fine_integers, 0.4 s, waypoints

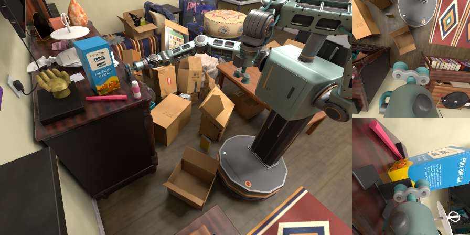R 802 -544 1013, 98 18 -4, 4 0 100, 0. L 458 30 1202, 0 0 -100, 0 100 0, 40. Camera 919 449 1566, -29 -64 -71, -91 41 0
80193,-54420,101320,11500,13670,13229,0,45766,3028,120169,-4,31411,11,4000

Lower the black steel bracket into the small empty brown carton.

80063,-54493,104635,11176,13320,13436,0,45793,3050,120157,-4,31412,2,4000
